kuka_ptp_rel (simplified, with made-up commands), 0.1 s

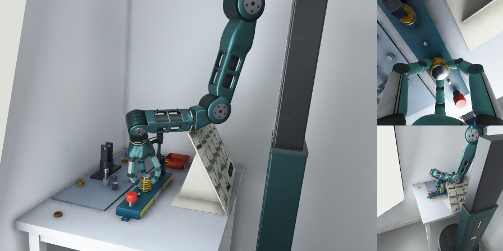R joints -37 5 83 -40 -102 -93, 338 108 71, -18 -12 -98, -52 86 -1, 38, tips 0 -29 152, 22 13 152, -25 14 152. Torso joints 839. Base. Camera -53 1152 563, 23 -94 -25, -96 -25 8

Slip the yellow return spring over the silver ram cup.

PTP_REL {A1 0.06, A2 -0.05, A3 0.08, A4 -0.01, A5 0.02, A6 -0.06}
GRIP(22.7)
SET_thumb({thumb_x 0.0, thumb_y -3.4, thumb_z 1.1})
SET_index({index_x 3.5, index_y 0.5, index_z 1.8})
SET_middle({middle_x -5.3, middle_y -0.1, middle_z 1.6})
